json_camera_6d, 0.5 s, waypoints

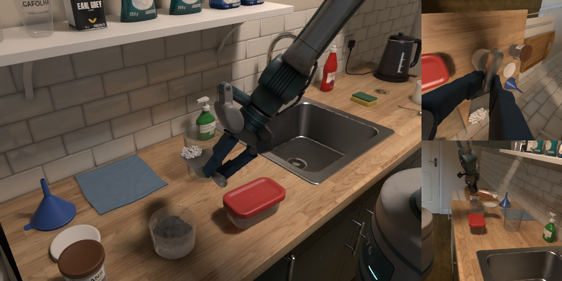R 0 67 727, -57 75 33, -79 -42 -44, 16. Camera 643, 0 -86 -51
{"arm": {"position": [0.000, 0.067, 0.727], "rotation": [0.195, 0.512, -0.837, -0.795, -0.418, -0.440], "gripper": 0.016}}

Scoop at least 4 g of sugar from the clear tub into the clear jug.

{"arm": {"position": [0.020, 0.008, 0.819], "rotation": [0.108, 0.546, -0.831, -0.793, -0.456, -0.403], "gripper": 0.000}}
